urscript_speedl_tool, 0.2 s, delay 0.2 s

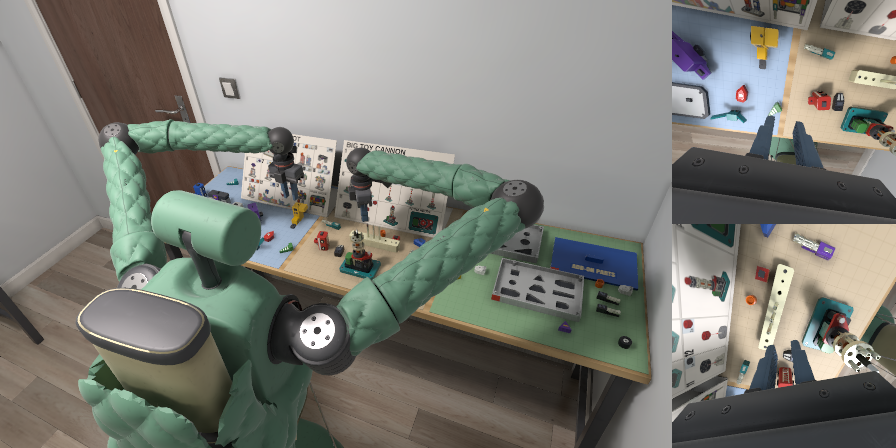R 4 910 1180, 0 100 -1, 7 -1 -100, 20. L -242 847 1245, 0 100 0, 86 0 -50, 27. Camera 1058, -6 62 78, 99 10 0

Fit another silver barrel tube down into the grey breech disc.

speedl(in_tool([0.001, -0.017, 0.057, 0.00, 0.00, 0.00]), a=5) # right
rq_move(208) # right
speedl(in_tool([-0.001, -0.001, 0.000, 0.00, 0.00, 0.00]), a=5) # left
rq_move(192) # left
